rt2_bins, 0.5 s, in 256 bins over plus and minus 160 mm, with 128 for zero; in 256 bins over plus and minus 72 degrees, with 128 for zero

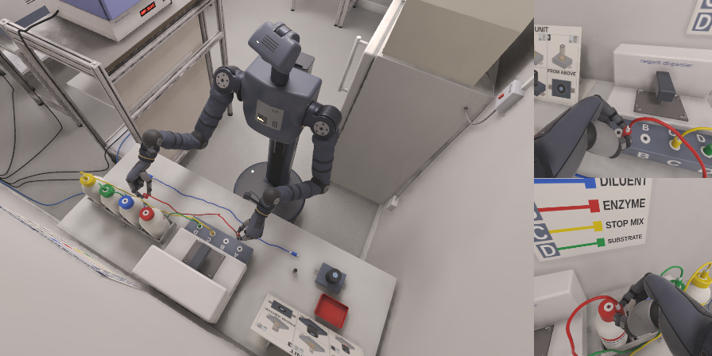R 630 -269 1066, 38 49 -78, 82 -57 4, 3, tips 15 35 124, 16 60 125, 6 45 63, -10 43 56, -22 42 51. L 551 107 932, 33 -51 -79, -87 -50 -4, 2, tips 15 -35 124, 15 -59 126, 6 -45 63, -10 -43 56, -22 -42 51. Base. Camera 829 333 2060, -45 -20 -87, -48 88 5

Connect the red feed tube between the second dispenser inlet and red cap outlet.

0 155 133 128 140 124 124 255 129 127 129 128 128 128 128 128 128 128 128 128 128 128 128 147 103 112 116 124 132 255 128 129 129 128 128 128 128 128 128 128 128 128 128 128 128 128 128 128
